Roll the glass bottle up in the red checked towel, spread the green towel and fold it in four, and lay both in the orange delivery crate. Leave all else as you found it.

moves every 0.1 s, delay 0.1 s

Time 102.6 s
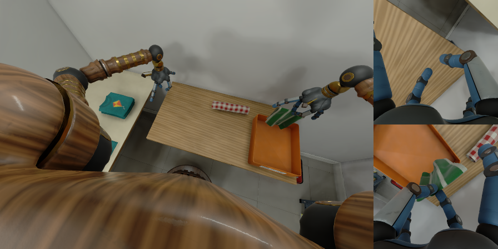C565 R655664349492600503531500595000t500492677i616500677m500511678r384500677e667579243 L455692420499600501414499552030t500525679i645500658m500475679r354500657e379601350

hold
hold
hold
R498499500
hold
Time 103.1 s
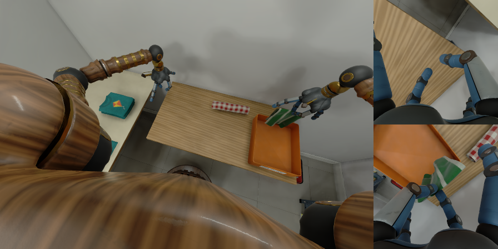C565 R655665349492600503531500595000t500492677i616500677m500511678r384500677e667579243 L455692420499600501414499552030t500525679i645500658m500475679r354500657e379601350

R498499499
hold
hold
hold
R499499499500500501500
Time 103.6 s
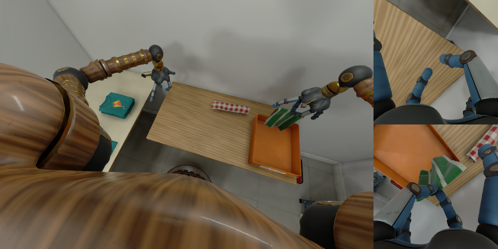C565 R655665350492600503531500595000t500492677i616500677m500511678r384500677e667579244 L455692420499600501414499552030t500525679i645500658m500475679r354500657e379601350

hold
hold
hold
hold
hold
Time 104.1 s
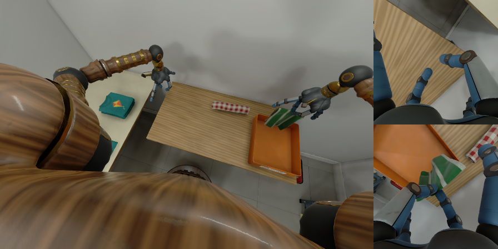C565 R655665350491600503531500595000t500492677i616500677m500511678r384500677e667580244 L455692420499600501414499552030t500525679i645500658m500475679r354500657e379601350

hold
hold
hold
hold
hold
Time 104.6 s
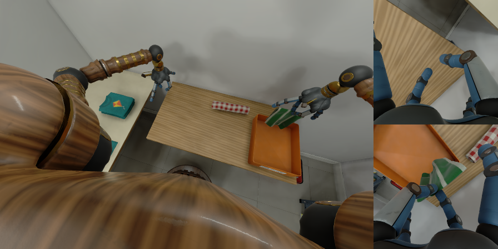C565 R655665350491600503531500595000t500492677i616500677m500511678r384500677e667580244 L455692420499600501414499552030t500525679i645500658m500475679r354500657e379601350

hold
hold
R499505499
R499512499
R499522499
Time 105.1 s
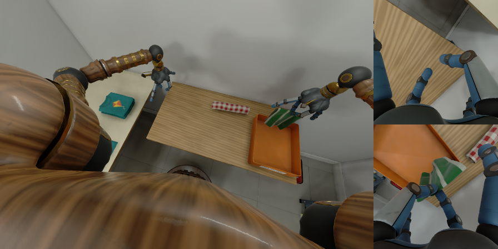C565 R655667350491600503531500595000t500492677i616500677m500511678r384500677e667580244 L455692420499600501414499552030t500525679i645500658m500475679r354500657e379601350

R499530499
R498535498e495518506
R498536497e495517505
R496535494e494519502
R495533491e494519499
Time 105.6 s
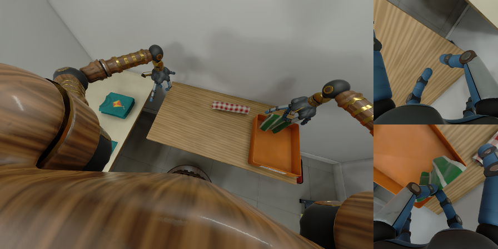C565 R654685349491600503531500595000t500492677i616500677m500511678r384500677e665589245 L455692420499600501414499552030t500525679i645500658m500475679r354500657e379601350

R492531486e495518494
R490528481e496517489
R486525476e496516485
R484523472e497513481
R483522471e497511480
